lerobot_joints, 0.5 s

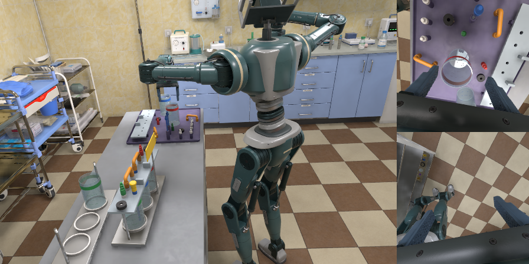R joints 30 108 -8 125 -63 99 -149, 281 -386 340, 0 0 -100, 0 -100 0, 110. L joints 90 42 -95 90 -90 85 9, 509 210 165, 0 0 -100, 63 78 0, 88. Torso joints 484. Base. Camera -787 995 731, 71 -53 -46, -62 -78 -5
{"right_j1.pos": 29.8, "right_j2.pos": 108.5, "right_j3.pos": -7.6, "right_j4.pos": 125.2, "right_j5.pos": -63.1, "right_j6.pos": 99.0, "right_j7.pos": -148.7, "right_grip.pos": 100, "left_j1.pos": 90.2, "left_j2.pos": 41.6, "left_j3.pos": -95.0, "left_j4.pos": 90.0, "left_j5.pos": -90.0, "left_j6.pos": 85.2, "left_j7.pos": 9.3, "left_grip.pos": 80, "t1.pos": 484.3, "forward.pos": 0.0, "left.pos": 0.0, "turn_left.pos": 0.0}

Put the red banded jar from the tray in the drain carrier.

{"right_j1.pos": 29.8, "right_j2.pos": 108.5, "right_j3.pos": -7.6, "right_j4.pos": 125.2, "right_j5.pos": -63.1, "right_j6.pos": 98.9, "right_j7.pos": -148.7, "right_grip.pos": 100, "left_j1.pos": 88.7, "left_j2.pos": 38.8, "left_j3.pos": -95.4, "left_j4.pos": 88.4, "left_j5.pos": -91.0, "left_j6.pos": 83.6, "left_j7.pos": 10.4, "left_grip.pos": 80, "t1.pos": 484.3, "forward.pos": 0.1, "left.pos": 0.0, "turn_left.pos": 0.0}
